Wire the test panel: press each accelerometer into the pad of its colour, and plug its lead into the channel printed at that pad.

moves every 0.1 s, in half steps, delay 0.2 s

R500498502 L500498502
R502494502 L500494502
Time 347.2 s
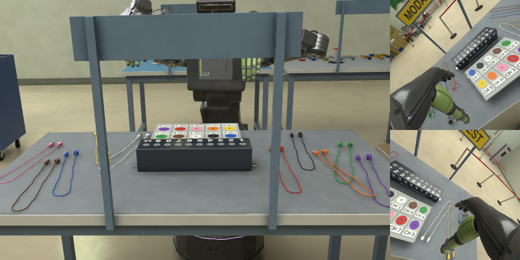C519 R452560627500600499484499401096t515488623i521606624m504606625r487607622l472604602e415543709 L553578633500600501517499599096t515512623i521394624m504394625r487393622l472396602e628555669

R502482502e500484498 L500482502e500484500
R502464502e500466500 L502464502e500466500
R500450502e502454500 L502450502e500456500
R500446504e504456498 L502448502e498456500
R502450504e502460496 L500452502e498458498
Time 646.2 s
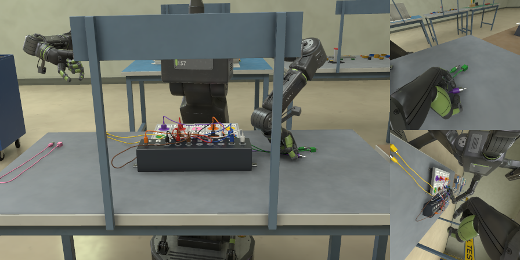C519 R394571607539550423590499544013t515527624i515566625m506543574r490540566l478539559e374548701 L590639574549587488476500403012t518473607i519436609m507456565r490459558l478459553e601553592

Lm500500505r500500502
Lm499501504r500500502
Lr500500502l500500502
Lm500500501r500500502
Lm500500501r500500502
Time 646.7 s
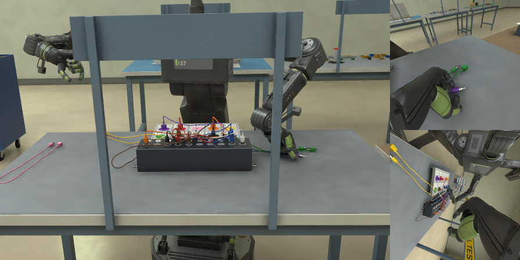C519 R394571607539550423590499544013t515527624i515566625m506543574r490540566l478539559e374548701 L590639574549587488476500403012t518472607i518434608m506456573r490460563l479461558e601553592

hold
hold
L504500504500506500500
L505502508500510500500
L505504508500510500500
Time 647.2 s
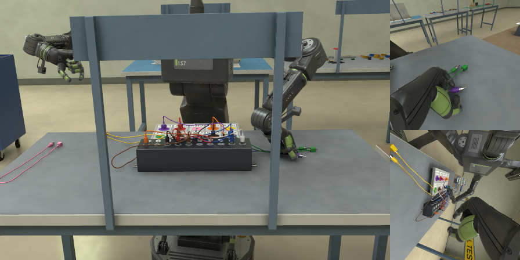C519 R394571607539550423590499544013t515527624i515566625m506543574r490540566l478539559e374548701 L590639574549587488476500403012t518472607i518434608m506457574r490460566l479461559e601553592

L506508506500510500500
hold
hold
hold
Lt499496500i500504500
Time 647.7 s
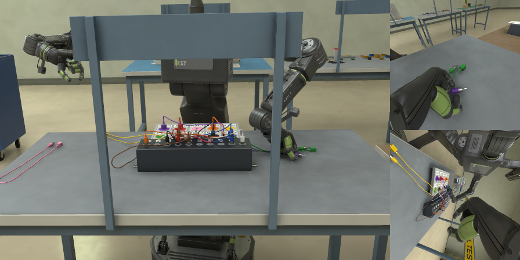C519 R394571607539550423590499544013t515527624i515566625m506543574r490540566l478539559e374548701 L590640575548587484468500405011t518472607i518434608m506457574r490460565l479461559e602553592

Lt500495500i501505500
hold
Li501505500
Li500505500
Lt499498500i500505500
Lt500499499i500503499
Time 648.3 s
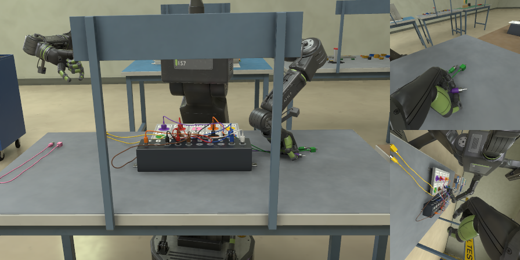C519 R394571607539550423590499544013t515527624i515566625m506543574r490540566l478539559e374548701 L590640575547587485468500405005t518468607i519439608m506457574r490460565l479461559e602553592

Lt501486492i503514491m500500498r500499499l500500498
Lt503475484i505523483m500500497r500500497
Lt504471480i507526479m500500497l501500497
Li506525481m500500497r500500497
L502500500498500500500m500500497r500500497l501499497
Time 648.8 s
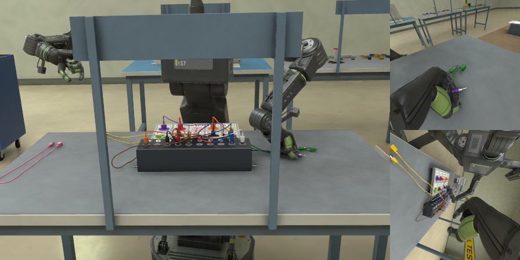C519 R394571607539550423590499544013t515527624i515566625m506543574r490540566l478539559e374548701 L590640575547587485468501405001t518466606i519444606m506457572r490460564l479461558e602553592

Lm500500497
Lt504472479i506526480m500500497r500500497l500500498
L502500500m500500497l500500498
hold
Lm500500497r500499497l500499498
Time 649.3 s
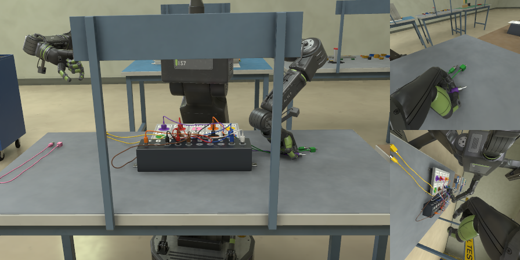C519 R394571607539550423590499544013t515527624i515566625m506543574r490540566l478539559e374548701 L591640575547587484468500405000t518464606i519443607m506457568r490460561l479460555e602553592

L502498500
L502480502
L500456502500498504500t504475482i506525482m500499498r500499498l500499499
L490426505499494516500t503478485i505522485m500499498r500499498l500499498
L479404510496488528500t502482489i504519489m500499497r500499497e547452538
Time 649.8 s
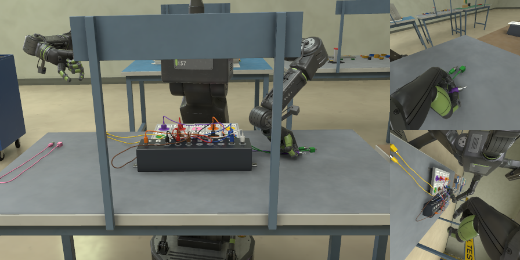C519 R394571606539550423590499544013t515527624i515566625m506543574r490540566l478539559e374548701 L590638575547587484468500405000t518464606i519443607m506457564r490459557l479459552e602552593

L471392512495484536500t502484490i504517490m500499498r499499498
L467388512495484540500t502480487i504520487m500499500l500499500
L463386513495484544500t503477484i505522484r499499500
L457390513497482544500t504475482i506524482r500499501
L443398510497480546500t504472479i506526479m500500501
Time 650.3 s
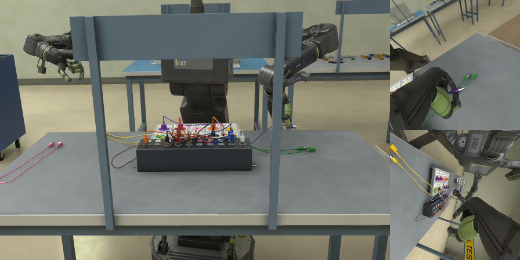C519 R394571607539550423590499544013t515527624i515566625m506543574r490540566l478539559e374548701 L583614577525596485480490403001t518465606i519443608m506455561r490457555l478458550e616541604

L429412509494480550500t504471478i507527478e516486525
L413432507494480550500l500501500e511490517
L399450506496480550500e504494506
L391470504496482548500e496498496
L386486501495482546500e493504489
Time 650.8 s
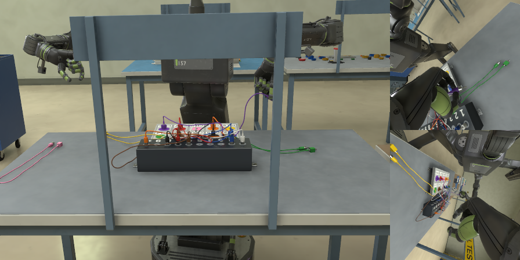C519 R394571607539550423590499544013t515527624i515566625m506543574r490540566l478539559e374548701 L561588579481596480507481402000t518464606i519443608m506455562r490457556l478458550e623537613

L384498501495482546500e489506485
L384502499495482546500
L386508493495482546500
L387512485494482548500
L401524462494482548500
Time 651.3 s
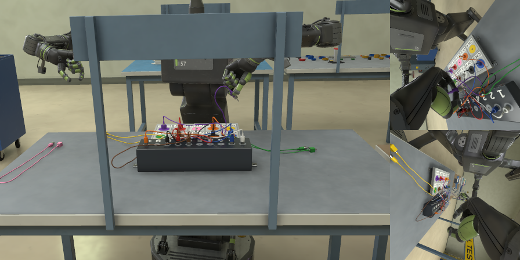C519 R394571607539550423590499544013t515527624i515566625m506543574r490540566l478539559e374548701 L529585578449580469530484406000t518464606i518443608m506455562r490457556l478458550e621538610

L419538436494482548500e471546464
Re500498498 L442546419495482546500e472566470
L460548419495484540500e474590478
L478548442496490526500e479586488
L490542471497494514500e486560497
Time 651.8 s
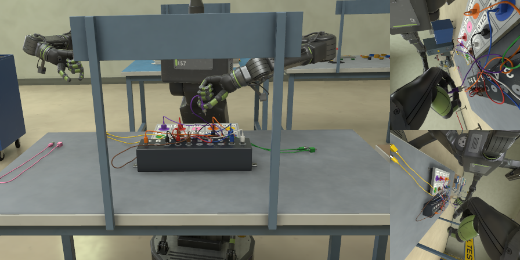C519 R394571606539550423590499544013t515527624i515566625m506543574r490540566l478539559e374548701 L506592563427553456550497413000t518464606i518443608m506455562r490457556l478458550e614549602

L497528492t504473479i507527479e494536502
Lt503476483i506524482m500500499r500500499l501499500e496514500
Lt502480487i505521486m500499498r500499498l500499499
Lt501484490i504517490
L504500500t501486492i503515492m500500499r500500499
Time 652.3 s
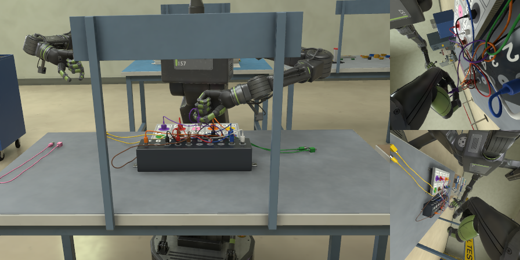C519 R394571607539550423590499544013t515527624i515566625m506543574r490540566l478539559e374548701 L503599557424545453553500415001t518465606i519443608m506455562r490457555l478458550e611562601

L512510501502500504500m500501501l501500501
L524524500504500506500e507530515
L522538500504500506500t501485491r500500501e505540516
L512546501e497542512
L500540502e492534505
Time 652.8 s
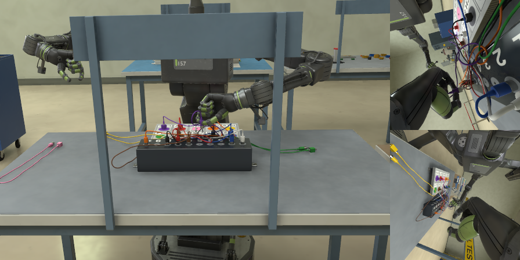C519 R394571607539550423590499544013t515527624i515566625m506543574r490540566l478539559e374548701 L506603557423544453553503415001t518466607i519444608m506455562r490456554l478457550e612565602

L494528500e488526499
L486514501e486518495
L482504501e486514493
L486502501e488512495
L496506502e494514502
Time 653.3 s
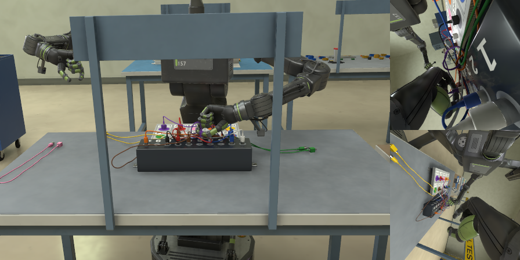C519 R394571607539550423590499544013t515527624i515566625m506543574r490540566l478539559e374548701 L504611557423543454553504415001t518466607i519444608m506455562r490456555l478457550e610573604

L502508502e496514504
L504510502e496514504
Lt502482489i503517489m500500501l500501500e498510502
Lt503479487i504520486
L502506500t504476485i505522484
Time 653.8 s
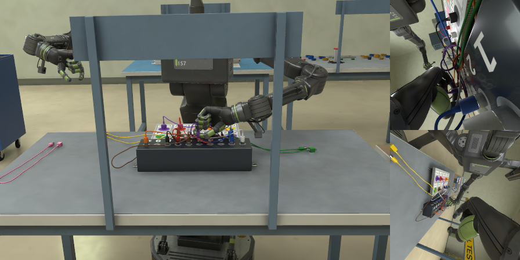C519 R394571607539550423590499544013t515527624i515566625m506543574r490540566l478539559e374548701 L503612557422543454553504415001t517465606i519444608m506455562r490456555l478457550e608577604

Lt505474482i505524481
L504506500t505472479i506526479
L504502500t506471478i507527478
L504494500
L504492502e500506504
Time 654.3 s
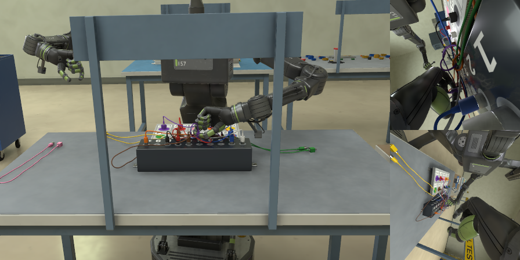C519 R394571607539550423590499544013t515527624i515566625m506543574r490540566l478539559e374548701 L503612557423543453553504415001t516465606i519444608m506455563r490456555l478458551e608577604

L506492504500500500500t505473479i507526479e501510508
L506496506t504476483i506523483m500500499r499500499l500499499e501510508
L506500504t503480487i505520487m500499498r499499498e500510506
L502506502t502484491i504516491e496514504
L502508500t502485491i503515491r500499500e496514504
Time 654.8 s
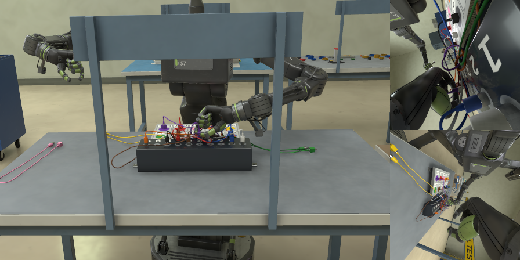C519 R394571607539550423590499544013t515527624i515566625m506543574r490540566l478539559e374548701 L503611557423544454553504415001t518465606i519444608m506455562r490456555l477458550e608578605

L502508502m500501501r500500501l501500501e498508502
Lt503482489i504518489e498506502
Lt503479487i504520486r500501501l501501501
Lt504476484i505523483m500500501
Lt505473481i506525480
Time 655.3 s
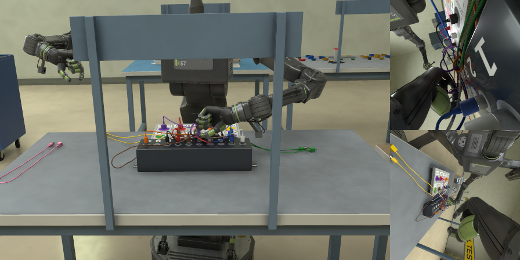C519 R394571607539550423590499544013t515527624i515566625m506543574r490540566l478539559e374548701 L503612557423543453553504415001t517465606i519444608m506455562r490456555l478457550e608581606

L504502500t506471478i507527477
L504494500
L500492500
L494492498t505473479i507526479
L494496498t504476483i506523483m500500499r500499499l500499499
L498500500t503480487i504520487m500499498r500499498
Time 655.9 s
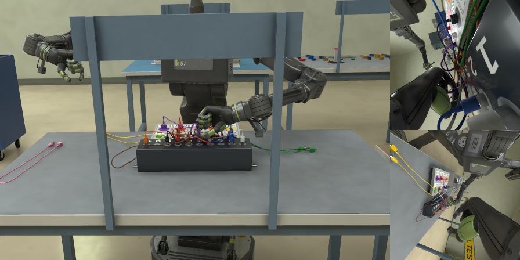C519 R394571607539550423590499544013t515527624i515566625m506543574r490540566l478539559e374548701 L503612557423544454553504415000t517464606i518443608m506455562r490457556l478458551e608581606

L500506502t502484491i503516491
L502510502t502485491
Lm500501501r500500501
L504506500t503482489i503518488l501501501
Lt504479487i504521486
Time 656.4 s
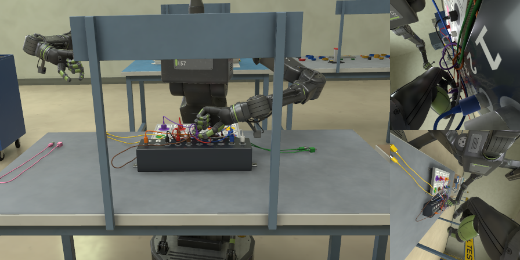C519 R394571607539550423590499544013t515527624i515566625m506543574r490540566l478539559e374548701 L502612556423543454553504415001t516465607i519444608m506454561r490456554l478457550e607581605

Lt505476484i505523483m500500501
Lt506473481i506525480
L504502500t506471478i507527477
L504494502
L504492504
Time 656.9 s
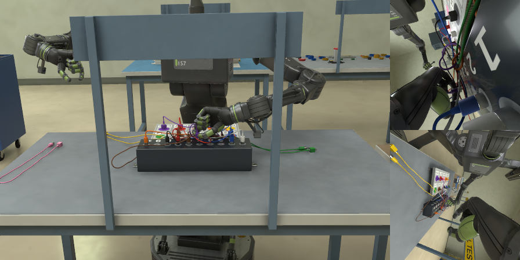C519 R394571607539550423590499544013t515527624i515566625m506543574r490540566l478539559e374548701 L502612556423543454553504415001t516465606i519444608m506455562r490456555l478458551e607582605

L506490506t505473479i506526479
L505496508t504476483i505523483m500500499r500500499l500499499
L504502506t504480487i505520487m500499498r500499498
L502506502t503484490i503517490
L502508500t503485491i503516491m501500500r499500500
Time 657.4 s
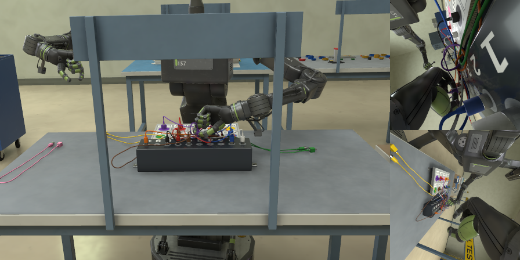C519 R394571607539550423590499544013t515527624i515566625m506543574r490540566l478539559e374548701 L503611557423544454553504415000t516464606i519444608m506455562r490456555l478458550e608581606

L502506500m500501501l500500501
hold
hold
L504502502t503480487i504519487m500500501r500501501l501501501
L504506500t504477485i505522485
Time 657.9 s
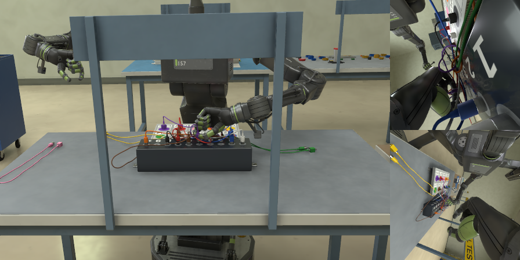C519 R394571607539550423590499544013t515527624i515566625m506543574r490540566l478539559e374548701 L502613557423543454553504415001t517465607i519444608m506455561r489456555l477457550e607582606

L504508500t504474482i505524482
L504510500t505472480i506526480
L502510500t506470477i507527477
L502514500
L504516500
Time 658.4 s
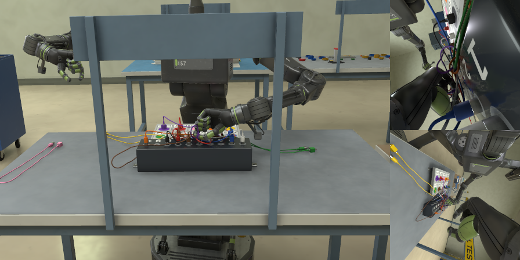C519 R394571607539550423590499544013t515527624i515566625m506543574r490540566l478539559e374548701 L503614557423543454553504415001t516465606i519444608m506455562r489457556l478458551e607582606

L504520500
L504524500
L504526500
L504528500
L502526500
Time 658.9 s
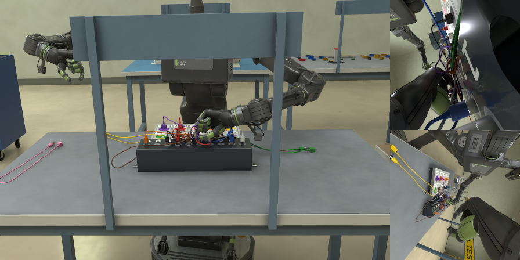C519 R394571607539550423590499544013t515527624i515566625m506543574r490540566l478539559e374548701 L503615557423543453553504415000t514463606i518443608m506455562r489457556l478458551e606583606

L502528500t509473480
L504532500e496506500
L502534500e496506500
L502532500
hold
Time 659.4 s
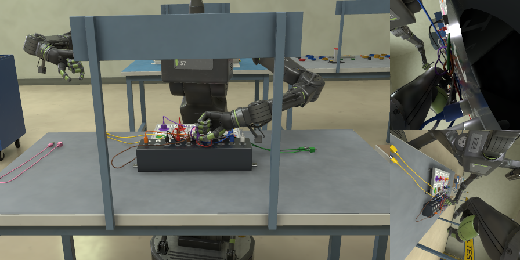C519 R394571607539550423590500544013t515527624i515566625m506543574r490540566l478539559e374548701 L503616557422542453553504415000t512463605i518442608m506455562r489457556l478458551e606584606

hold
hold
L500508502t509475483i507526480m500500501r500500501
L500500502t507487492i503515490m500501505r501502503l501502502
L500498502t505501501i500499498m500502510r500501505l501502506
L500494502t504507502i499493500m500500508r500502506l501502508
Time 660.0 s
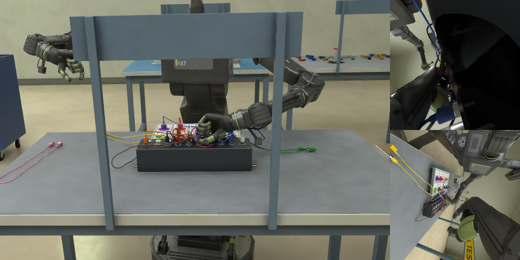C519 R394571607539550423590500544013t515527624i515566625m506543574r490540566l478539559e374548701 L503618557423543454553504415000t513463605i518442608m506455563r489457556l478458551e606584606

L500482502498500498500t503508502i498492500m500500506
L500468504496500498500t503507501i499493500m500500504r500500502
L500460504496500496500t501503500m500500502r500500502
L500460504496500496500t500500499i500500501m500500501r500500502
L500474502t499499500i500502501r500500502
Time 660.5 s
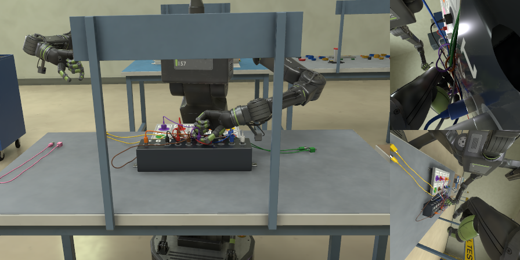C519 R394571606539550423590499544013t515527624i515566625m506543574r490540566l478539559e374548701 L503615557423544453553502415011t518471607i517435607m506456573r490459563l479461559e607582606

Lt499499500r500500502
hold
hold
Lt500496500i501506500
L502500502
Lt500496500i501506500
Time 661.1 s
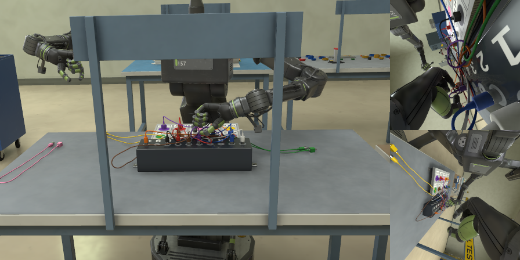C519 R394571607539550423590499544013t515527624i515566625m506543574r490540566l478539559e374548701 L502610557424545452553500415010t517471607i517435608m506456574r490459566l479461560e608579605

L502500502i500506500
L502500502t500498500i500506500
L502502502t500498500i501506500
L502504500t500497500i501505499
L502504500t500496500i501505499
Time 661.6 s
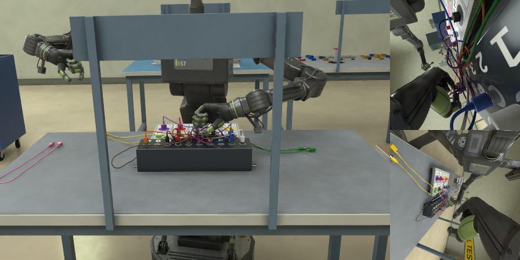C519 R394571607539550423590499544013t515527624i515566625m506543574r490540566l478539559e374548701 L502610557424545452553500415001t517466607i519445609m507456574r490459566l479461560e608579605

L504508502t500501499i500501499
L504512502t501496497i501506496m500500499r500500499l500500499
L502516500t502490494i502510493m500500497r500500497l500500497e496502498
L504520498t502487493i503513491l501500497e496502498
L506522498m500500497r500500497
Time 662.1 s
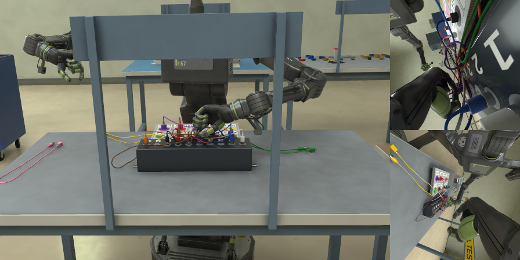C519 R394571607539550423590499544013t515527624i515566625m506543574r490540566l478539559e374548701 L502611557424545452553500415000t517465606i519448608m507456574r490459566l479461559e607580605

L506522500m500500497r500500497l501499497
Lt503489495m500500497
Li503512493m500500497r500500497
Lm500500497r500499497l500500498
hold
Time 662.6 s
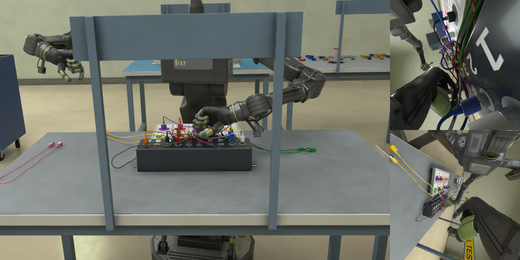C519 R394571607539550423590499544013t515527624i515566625m506543574r490540566l478539559e374548701 L502613557424544452553500415000t516463604i519449607m507456569r490460561l479460555e607581605

Lm500500498
L508510501t502494497i501506495m500500501r500500501l500500501
L508502501t502502502i500495499m499499503r500500503l501501502
L506500500t501508503i498488500m499500505r500501504l500501505
L508498503t501509503i498487500
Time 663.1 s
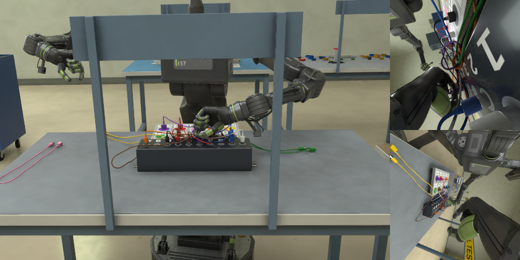C519 R394571607539550423590499544013t515527624i515566625m506543574r490540566l478539559e374548701 L502613557424545452553500415000t516463605i519448608m507456566r490459558l479460553e607580605

L515486511i498489501r500500502l500500503
L525472518t500502499i499496500m500500502r500500502
L538458527m500500502r500500502l501500502
L548448532i500502500m500500502r500500502
L544442527m500500502r500500502l500500501
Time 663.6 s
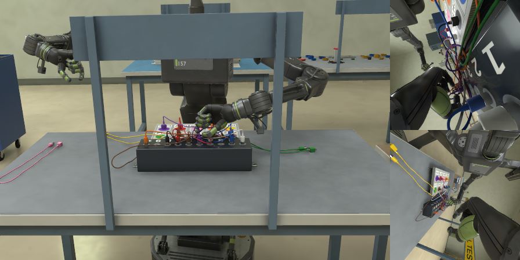C519 R394571606539550423590499545013t515527624i515566625m506543574r490540566l478539559e374548701 L505610558424545452553500415012t517471607i517433608m506456571r490459563l478461558e610578607

L536442523i500501500e533462521
L525454514e523468514
L515468509m500500501
L506482504
hold
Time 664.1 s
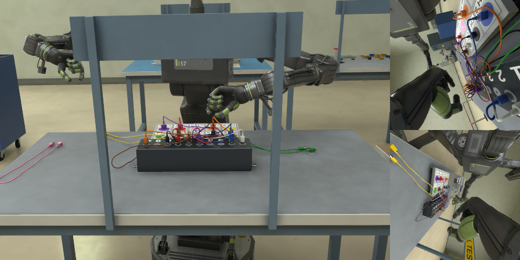C519 R394571607539550423590499544013t515527624i515566625m506543574r490540566l478539559e374548701 L515596564425545452553500415010t517471606i517434608m506456574r490460566l478461560e620569613

L502498502
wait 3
Lt501501501i500499502
Lt501507509i498491511
Lt501522517i497476517
Lt499532516i498468513
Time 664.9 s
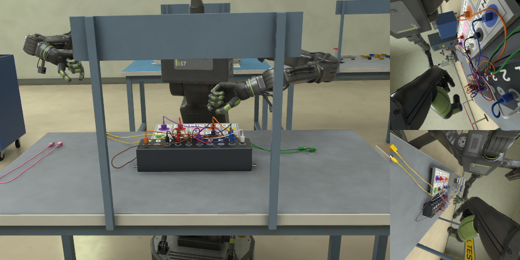C519 R394571607539550423590499544013t515527624i515566625m506543574r490540566l478539559e374548701 L516594565424545452553500415011t517471606i517434608m506456574r490460566l478461560e621568614

Lt498533508i500474505
Lt498520501i501484499
Lt498510498
hold
hold
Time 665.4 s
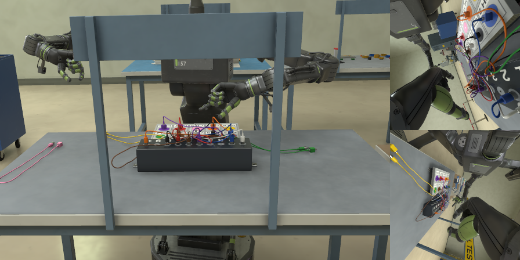C519 R394571607539550423590499544013t515527624i515566625m506543574r490540566l478539559e374548701 L516594565424545453553500415067t516509624i515397625m506456574r490460566l478461560e621568614

L520498505503502490500t500485501i500511501
L541498511508504479500t500483501
L563498517512504469500t500485501i500514501
L577500520515506461500t500488500i500513500
L587500523517508455500t500486500i500513500
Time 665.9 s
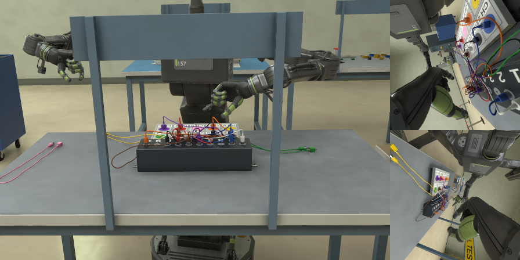C519 R394571606539550423590499544013t515527624i515566625m506543574r490540566l478539559e374548701 L520595566427552455552498415055t516500625i515404625m506456574r490460566l478461560e622566614

L591500523520508451500t500487500i500512500
L593502523520508449500t500489500i500512500
L591502523518508449500t500491500i500512500
L591502523518508449500t500492500i500512500
L591504523520508449500t500501500i500502500e497484492
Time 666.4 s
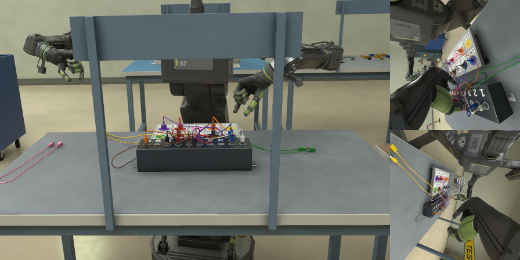C519 R394571607539550423590499544013t515527624i515566625m506543574r490540566l478539559e374548701 L544596572453583470544492410027t515482625i515423625m506456574r490460566l478461560e625558616

L590506525520508449500t501492498i501509498m500500498r500500499l500500499
L589506523520508449500t500498500i500501500m501500500r500500501l501500500
L587512523520508449500t500491498i500509498m500500499r500500499l501500499
L581520522520508449500t499499501i499499501m500500501r500500501l500500501
L567532519518508451500t500495499i500505499r500500499l500500499e491488485
